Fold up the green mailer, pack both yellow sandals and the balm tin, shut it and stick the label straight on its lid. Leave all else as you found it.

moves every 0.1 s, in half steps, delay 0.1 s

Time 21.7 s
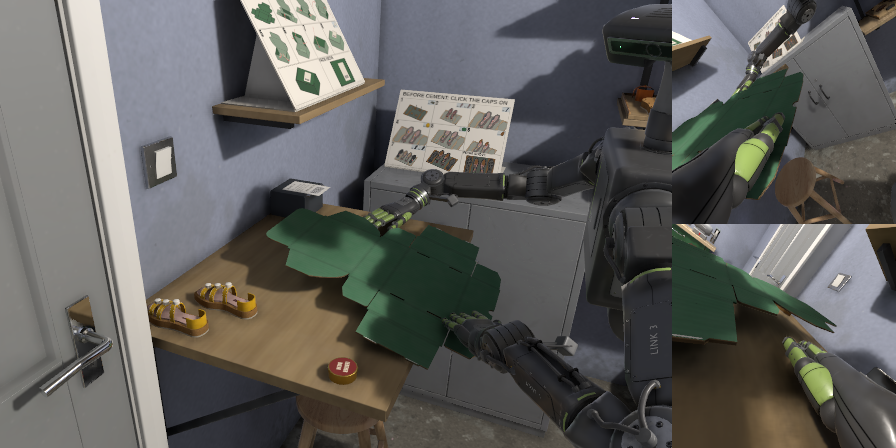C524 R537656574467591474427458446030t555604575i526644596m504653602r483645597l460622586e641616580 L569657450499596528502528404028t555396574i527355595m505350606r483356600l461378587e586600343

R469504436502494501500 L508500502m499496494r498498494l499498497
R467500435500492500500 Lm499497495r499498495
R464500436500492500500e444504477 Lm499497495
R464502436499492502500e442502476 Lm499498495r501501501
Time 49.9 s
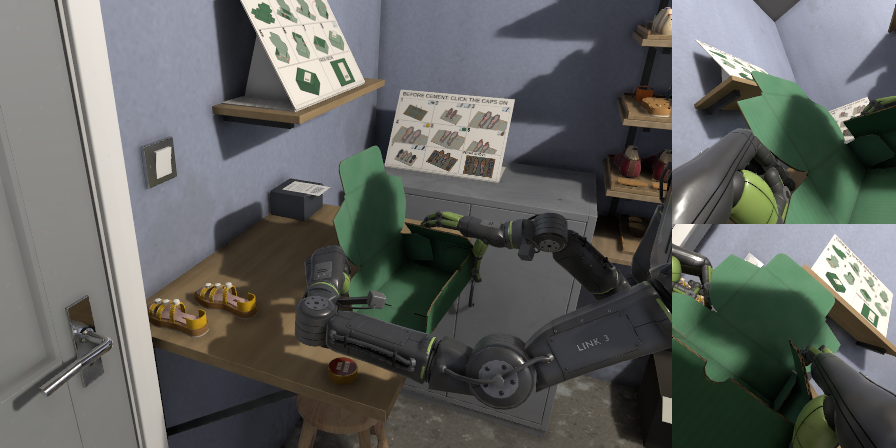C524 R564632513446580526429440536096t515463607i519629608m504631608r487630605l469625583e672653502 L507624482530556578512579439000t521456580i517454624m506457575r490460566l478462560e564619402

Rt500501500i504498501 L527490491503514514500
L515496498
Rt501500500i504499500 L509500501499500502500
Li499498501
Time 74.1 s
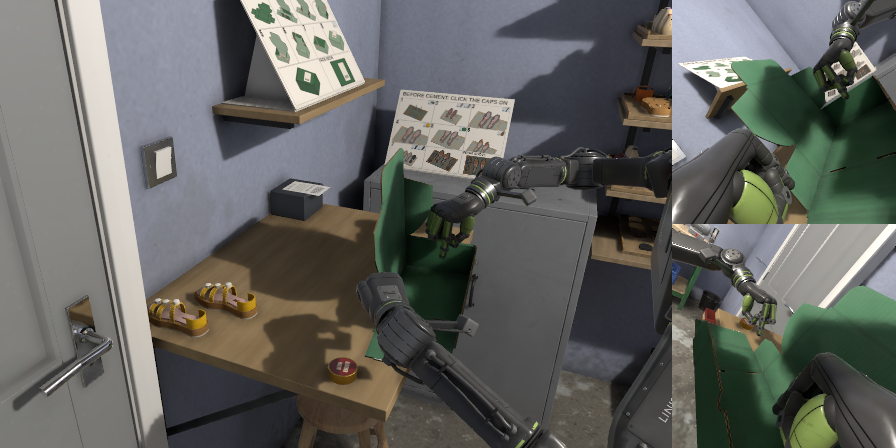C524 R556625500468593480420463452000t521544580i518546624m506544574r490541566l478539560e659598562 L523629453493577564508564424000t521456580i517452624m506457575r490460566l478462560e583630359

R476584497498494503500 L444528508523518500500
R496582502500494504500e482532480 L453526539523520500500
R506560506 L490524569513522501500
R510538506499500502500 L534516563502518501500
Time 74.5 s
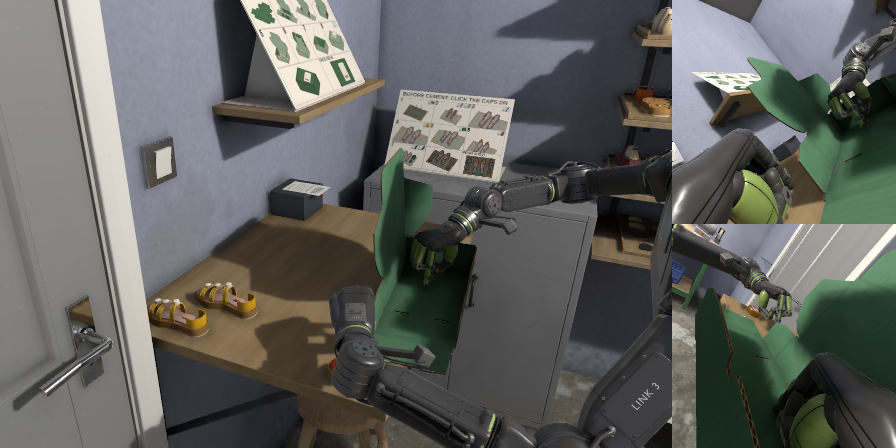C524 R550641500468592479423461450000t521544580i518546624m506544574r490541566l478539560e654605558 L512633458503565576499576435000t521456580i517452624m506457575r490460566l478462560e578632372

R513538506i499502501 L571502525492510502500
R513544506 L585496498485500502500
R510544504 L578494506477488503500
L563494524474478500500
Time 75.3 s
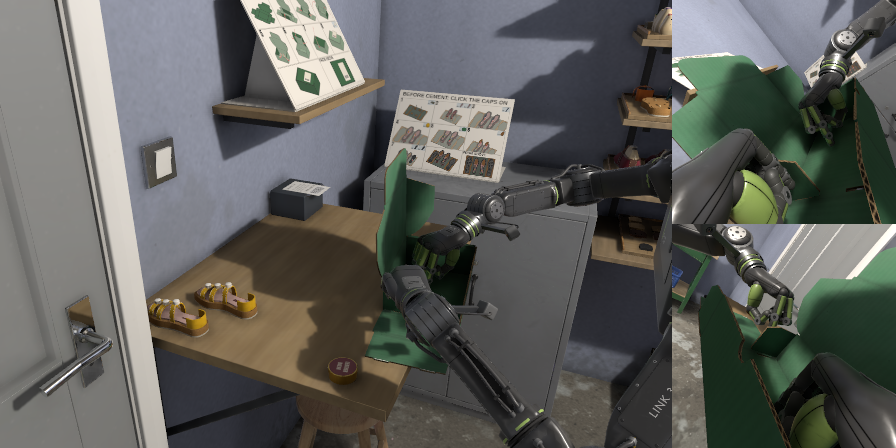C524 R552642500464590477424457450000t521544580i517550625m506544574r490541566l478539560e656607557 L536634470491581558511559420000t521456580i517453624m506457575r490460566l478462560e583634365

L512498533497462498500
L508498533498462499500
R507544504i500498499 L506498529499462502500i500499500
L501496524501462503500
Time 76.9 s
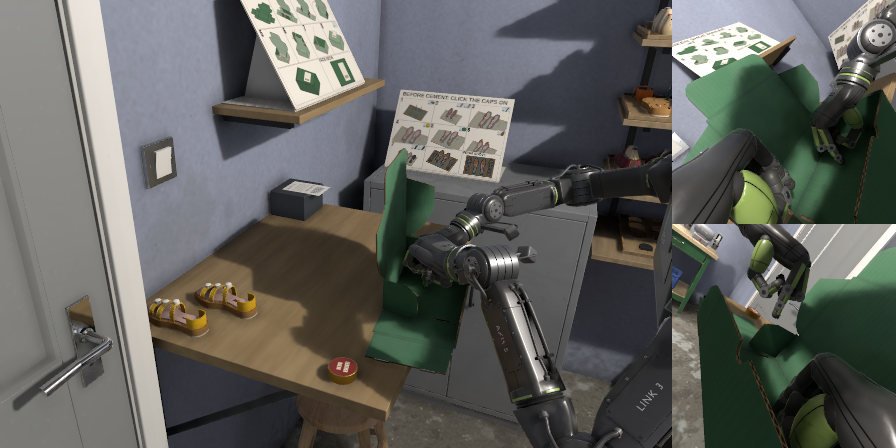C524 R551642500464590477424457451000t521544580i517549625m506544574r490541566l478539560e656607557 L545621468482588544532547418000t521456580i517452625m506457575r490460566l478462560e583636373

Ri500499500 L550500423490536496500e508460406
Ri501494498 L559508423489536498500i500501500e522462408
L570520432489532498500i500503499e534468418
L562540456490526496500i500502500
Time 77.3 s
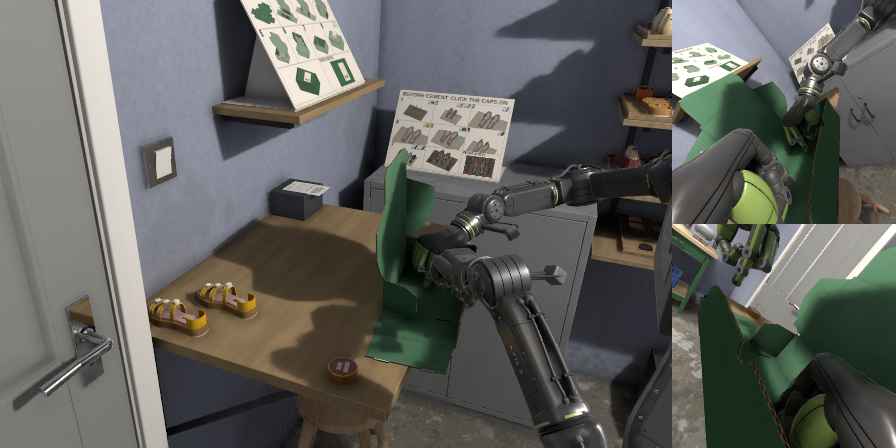C524 R551642500464590477424457450000t521544580i517549625m506544574r490541566l478539560e656607557 L557622452494591541510541409000t521456580i517452625m506457575r490460566l478462560e584628354

L535566489494520499500i500499500
L496566514497514501500
L453532527498506499500
L433502541498500499500i500498501
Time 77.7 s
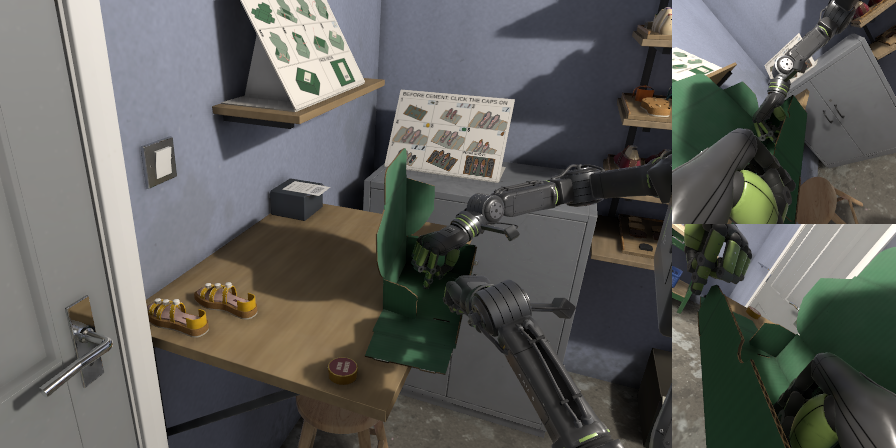C524 R551642500464590477424457451000t521544580i517549625m506544574r490541566l478539560e656607557 L561633450500593538498538407000t521456580i518454624m506457575r490460566l478462560e590628348

L442494560497498501500i500498501
L467496576494496501500i499498501
L499496586491490499500i499497501
L530498582488492500500i499496501
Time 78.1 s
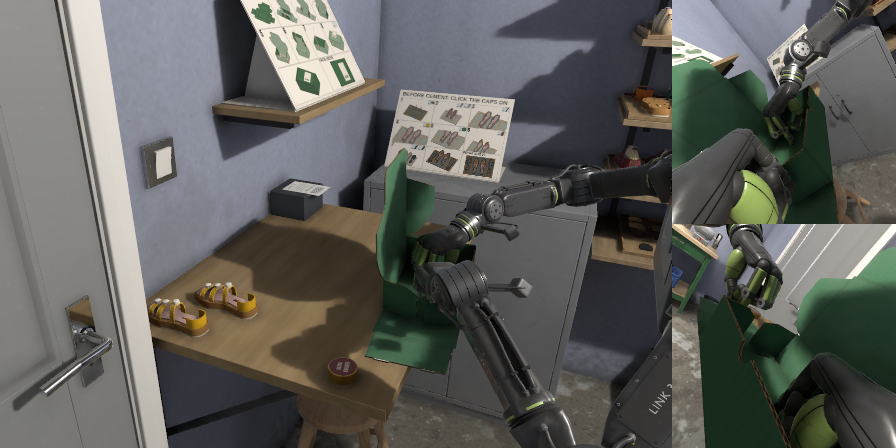C524 R551642500464590477424457451000t521544580i517548625m506544574r490541566l478539560e656607557 L551632463500594535501535406000t521456580i518455624m506457575r490460566l478462560e580629362

L558498566488504500500e486510564
Ri500496498 L542500538493510500500
L481500505500506500500i499496501
Ri501495498 L436498470509502501500
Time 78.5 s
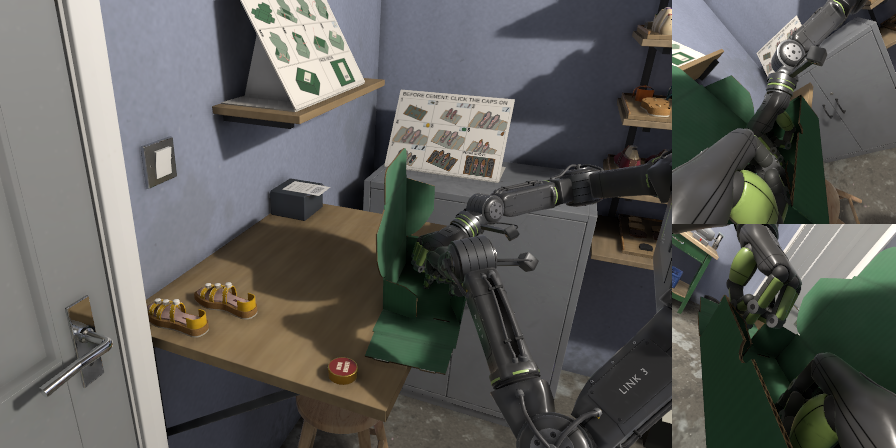C524 R551642500464590477424457450000t521544580i517548625m506544574r490541566l478539560e656607557 L558632474500596529499529404000t521456580i517454624m506457575r490460566l478462560e576631376

L435492437519500500500
L461488418523500500500i499497501
Ri500496498 L485484413528498501500i500498501
L502484417532496501500e569512418
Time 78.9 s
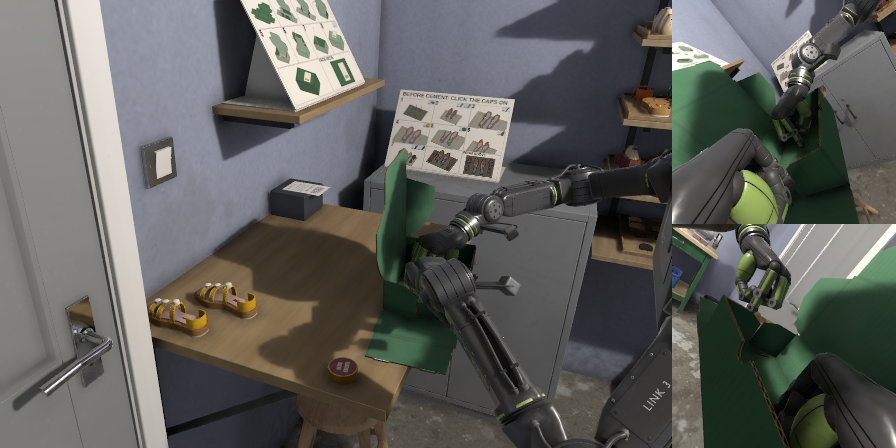C524 R551642500464590477424457450000t521544580i517547624m506544574r490541566l478539560e655607557 L546629460500591542498542409000t521456580i517453624m506457575r490460566l478462560e578629364

L512484418533496499500e583516429
L519484420533496499500i500501500e588518444
L520484421533496499500e591520459
Ri500496498 L518490436526498500500e574522479
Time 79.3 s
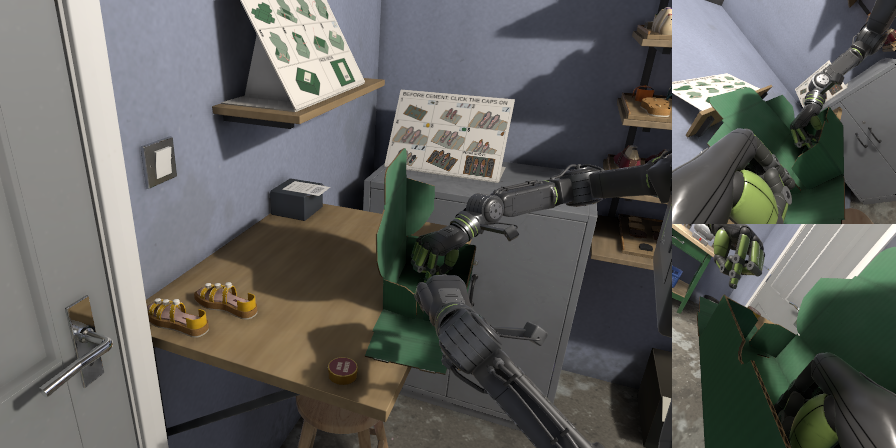C524 R551642500464590477424457451000t521544580i517547624m506544574r490541566l478539560e656607557 L549624442499577564501564423000t521456580i517452625m506457575r490460566l478462560e596631347

Ri500497498 L508496467
Ri500498499 L503500495503500499500
hold
Ri500499499 L502502504
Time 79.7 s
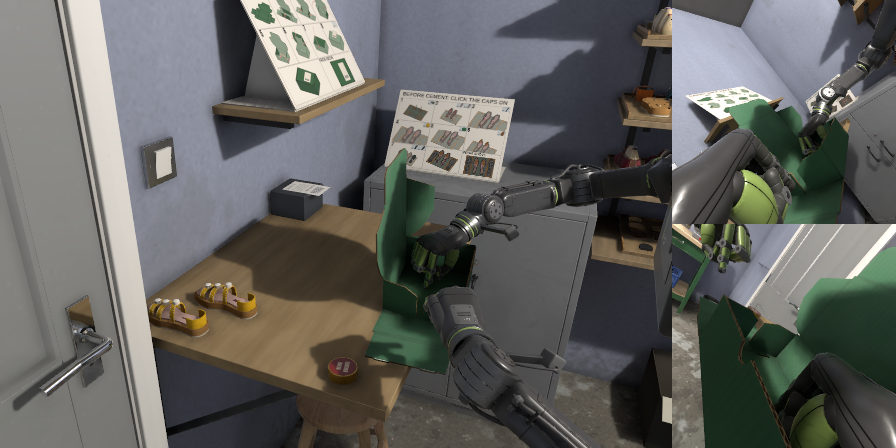C524 R551642500464590477424457451000t521544580i517547624m506544574r490541566l478539560e656607557 L551623436498570571501571430000t521456580i518454624m506457575r490460566l478462560e606634344

Ri500499499 Lt501498501
Ri500500499 Lt510489506i497470505m500498514r500500505
Ri500500499 Lt524474508i500437498m498475543r499494530l499500513
Ri499501500 Lt531462504i503416480m497424546r495455553l493482537
Ri499502500 Lt527457493i510429468m499394513r493411537l483440540
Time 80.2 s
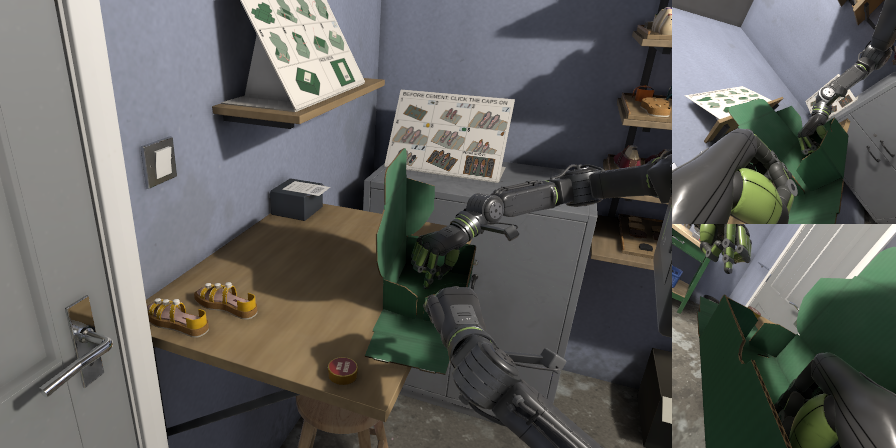C524 R551642500464590477424457451000t521544580i517548624m506544574r490541566l478539560e656607557 L551623436498571571501571429000t531446587i515427629m506455592r490461575l478462562e606634344

Lt515462483i509456471m501413485r494405505l482418513
Ri499502500 Lt502476486i507484485l485435491
Ri499503500 Lt497489491l498472486
Lt495497499i502499498m500497497r500491491l501492492
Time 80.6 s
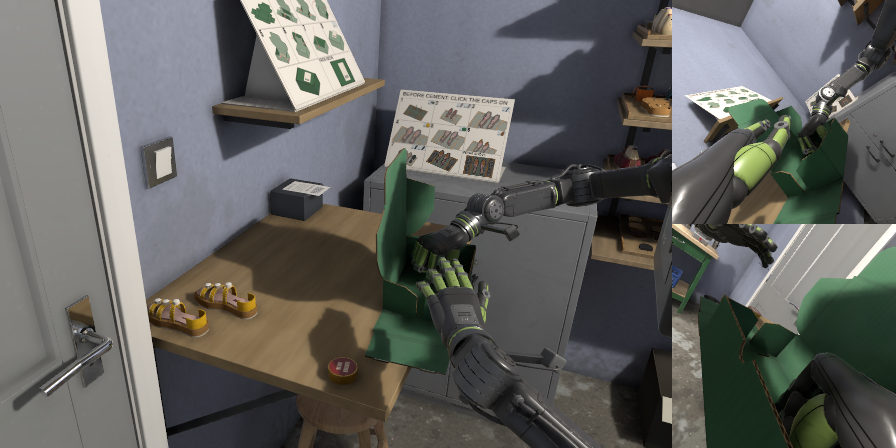C524 R551642500464590477424457451000t521544580i517549625m506544574r490541566l478539560e656607557 L551623436498571571501571429031t560399576i525358598m504349605r483365607l459387594e606634344

Ri499503500 L509512494497494498500r500494494l502495495
Ri499504500 L525534475489484495500
L540552461482474496500t500500501
Ri499505501 L546556456480470495500t501500499
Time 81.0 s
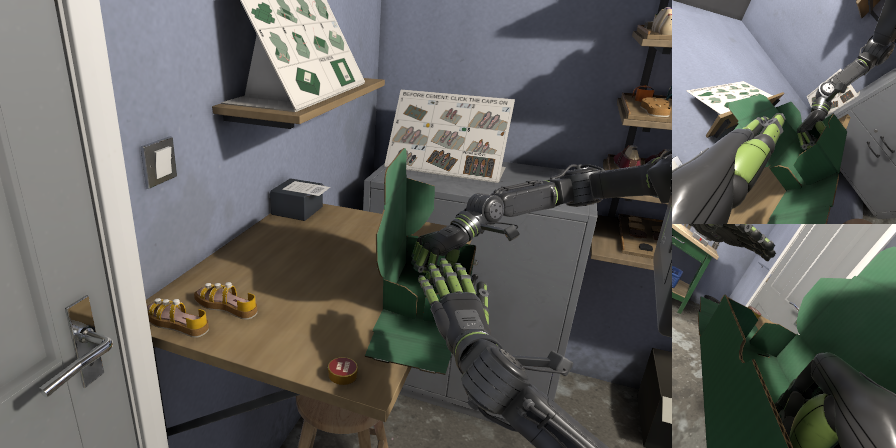C524 R551642500464590477424457450000t521544580i517549625m506544574r490541566l478539560e656607557 L553626434496573568506568427030t555396575i527357597m505346602r483355598l460378586e611633341

L543558456480472495500
L542558458480472495500t499499499
L542558458480472495500
Ri499505501 L542558458480472495500
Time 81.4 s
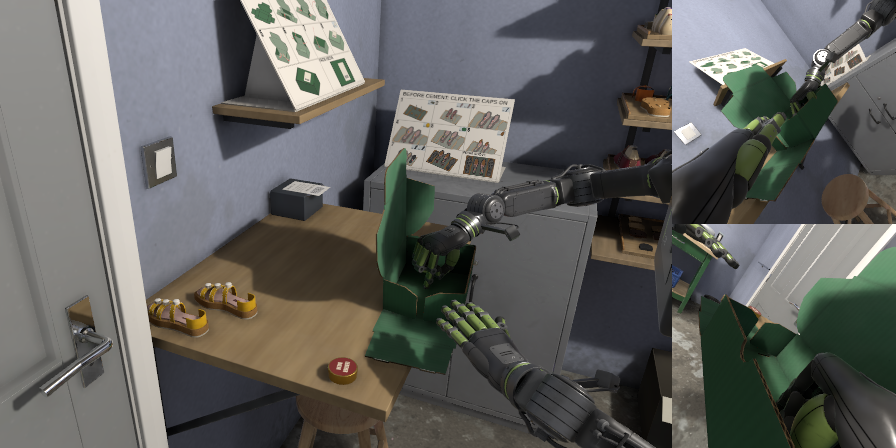C524 R552642500464591477424458451000t521544580i517550625m506544574r490541566l478539560e656607557 L562639423485582555525557422030t557396574i527357597m505346602r483355597l460377585e633630335

L540560461482472496500
L538564469485474498500t501501500
L531574484491476499500
L521588501501478503500t500501500
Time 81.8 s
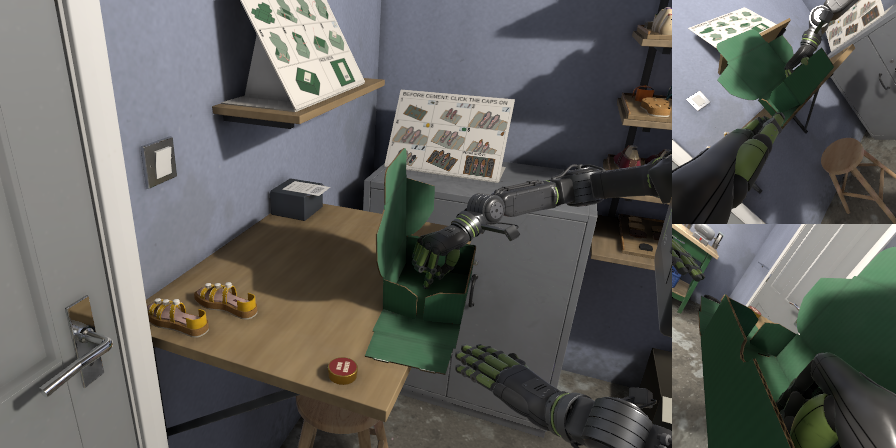C524 R552642500464591477424458450000t521544580i517550625m506544574r490541566l478539560e656607557 L570652414478589540544546423029t555396574i527357596m505346602r483355597l460377585e655626337

L499578516507484504500
Ri499505501 L468540522e472540527
L443508524t499499500e438550521
L436498524
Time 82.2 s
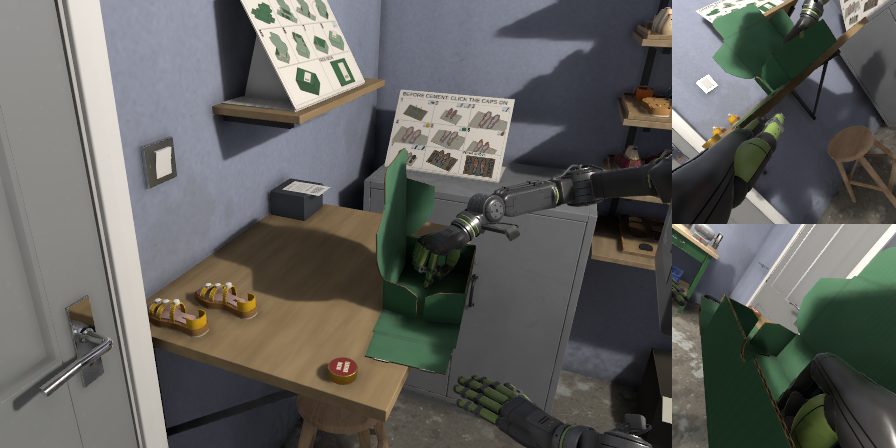C524 R552642500464591477424458451000t521544580i517550625m506544574r490541566l478539560e655607557 L569667416471587539552549429030t555397574i527357596m505346602r483355597l460377585e662630345

Ri499506501 L446482519498504499500
L464450506497514498500t501500500
L476430497495522497500t501500500
L478434498497528498500m500500499
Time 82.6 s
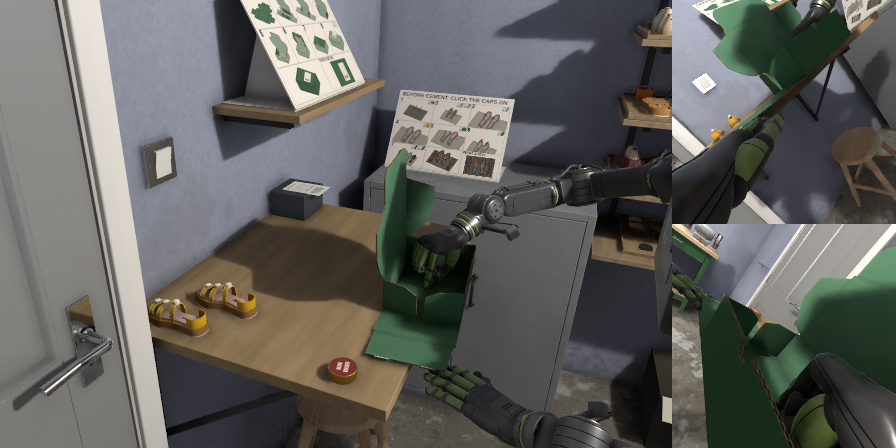C524 R552642500464591477424458450000t521544580i517550625m506544574r490541566l478539560e655607557 L558662419474588539548547426029t555396574i527357596m505347602r483355597l460377585e647636345

Ri498507501 L474442505500532500500e401482463
L471444513500534500500t501501500e397484477
L470446522501534498500i499499499
L472454527501534498500t499500500
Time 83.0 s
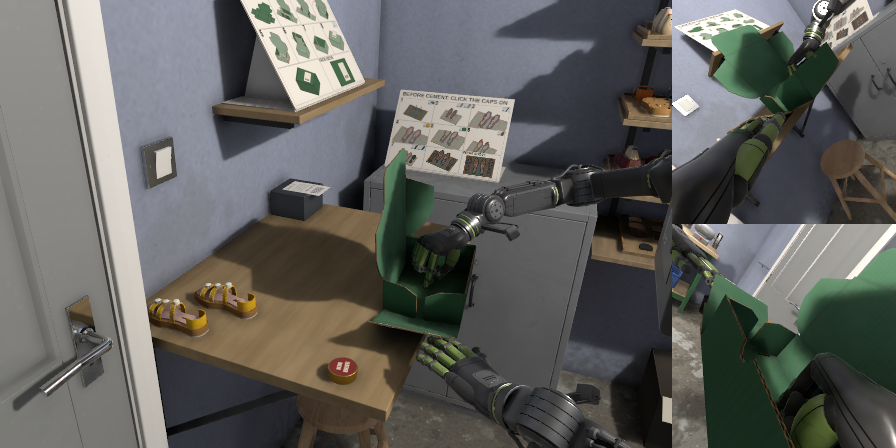C524 R552642500464591477424458450000t521544580i517550625m506544574r490541566l478539560e656607557 L553648419484589542530545416028t556396574i527358598m505347601r483355597l460377585e627632337

L475462529502532501500t499500500m500500501
L476464532502532501500m500501502
Ri498508501 L476466535500532500500i500498498m500500501
L477468542501532498500m500499499
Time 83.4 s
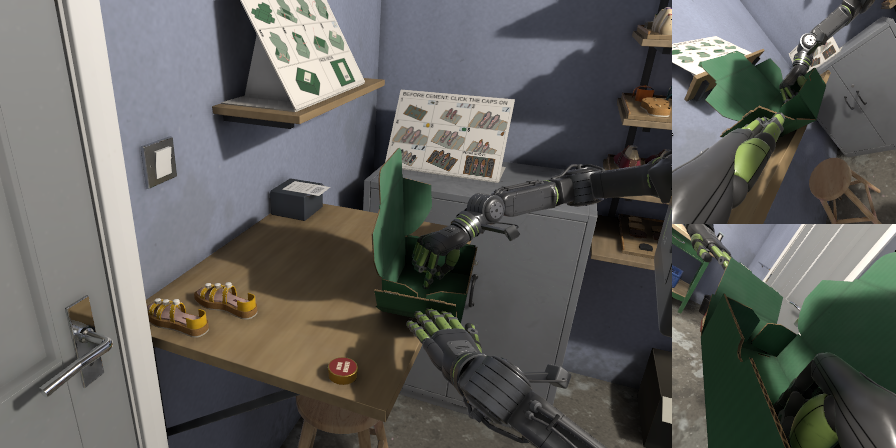C524 R552642500464591477424458450000t521544580i517550625m506544574r490541566l478539560e656607557 L548639425495589545509545411029t555396574i526357597m504348603r483355597l460377585e607628337

L478470552501532498500
L481470558500534500500i500501501
L482474564500534500500m500498498
L480482570500532500500m499498497
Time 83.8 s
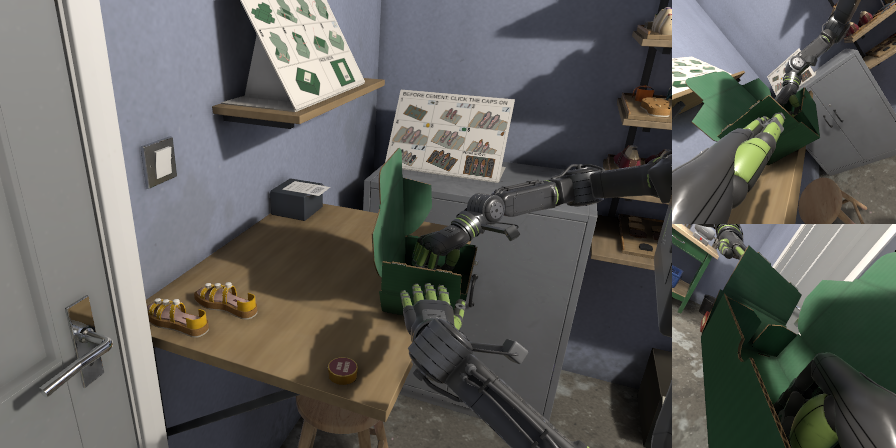C524 R552642500464591477424458450000t521544580i517550625m506544574r490541566l478539560e656607557 L543632434507589545487545412029t555396574i526356596m505348604r483355597l460377585e588626347

L488484570496526502500m499498497
L502484562485512505500m499499498
L511484551478502510500m499498498
Ri498508501 L513488541475500510500
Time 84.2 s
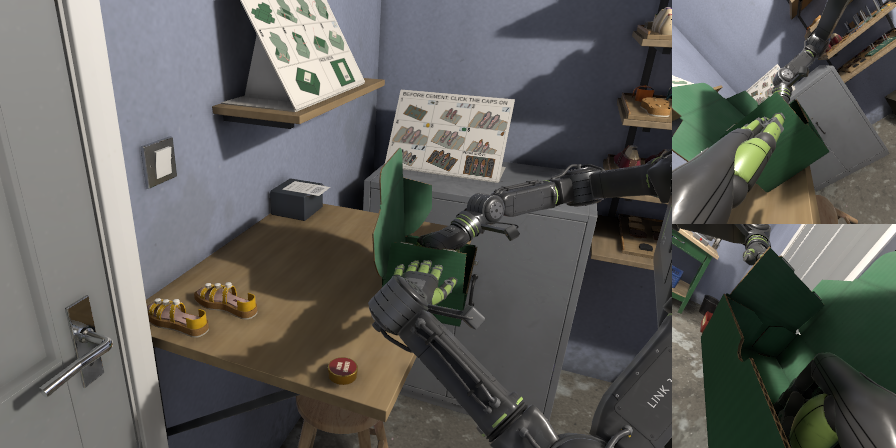C524 R552642500465591477424458450000t521544580i517550625m506544574r490541566l478539560e656607557 L541628448514591538470541414030t555396574i526357597m504347602r483355597l460377585e574624362

L510494530479500508500
L506500518
Ri498508501
Lm501501500
